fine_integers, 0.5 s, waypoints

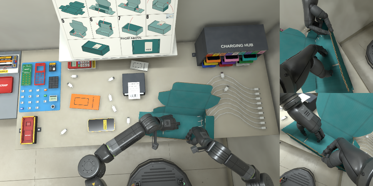R 418 -123 873, -19 33 -92, 98 0 -20, 0, tips 17 32 123, 24 44 124, 6 44 122, -10 41 56, -22 42 51. L 482 -23 837, 1 0 -100, -5 100 0, 62, tips 14 -10 124, 24 -88 125, 6 -86 125, -10 -41 64, -21 -39 58. Base. Camera 421 125 1984, 22 -1 -98, -6 -100 0
41797,-12257,87299,-19809,-19208,-1377,0,1674,3181,12348,2386,4444,12362,584,4442,12242,-1034,4140,5617,-2199,4193,5098,48234,-2329,83698,-766,31329,13,6153,1432,-1031,12413,2355,-8809,12527,610,-8558,12478,-971,-4057,6403,-2132,-3928,5782,0,0,0

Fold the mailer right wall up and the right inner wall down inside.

41995,-11420,87228,-19523,-19465,-1305,0,1872,6034,11172,1833,3234,11776,458,3601,11701,-1014,4326,5532,-2142,4150,5108,47969,-1092,82630,-1033,31396,469,6097,1465,-891,12427,2357,-8502,12553,619,-8466,12522,-972,-4060,6462,-2109,-3930,5796,0,4,2
